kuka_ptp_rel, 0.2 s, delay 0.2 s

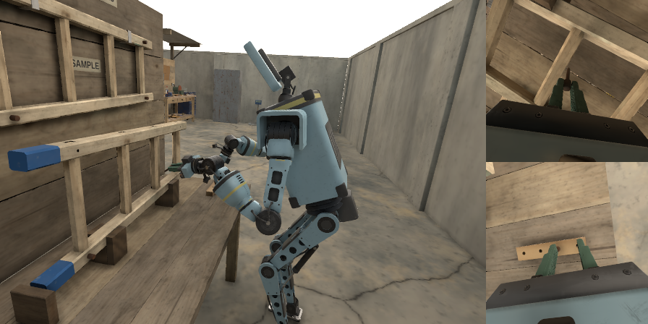R joints 61 33 -45 109 37 -87 36, 530 -171 100, 38 13 -92, 23 -97 -5, 38. L joints 20 18 12 136 24 -54 19, 509 326 259, 97 -9 -23, 2 95 -30, 14. Torso joints 412. Base. Camera -149 1295 620, 32 -91 -27, -94 -34 6

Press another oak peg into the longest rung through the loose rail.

R: PTP_REL {A1 -0.27, A2 -0.59, A3 -0.64, A4 0.87, A5 -1.24, A6 -0.97, A7 1.35}
L: PTP_REL {A1 -0.72, A2 0.80, A3 7.72, A4 -1.30, A5 4.66, A6 3.24, A7 2.42}
L: GRIP(0.4)
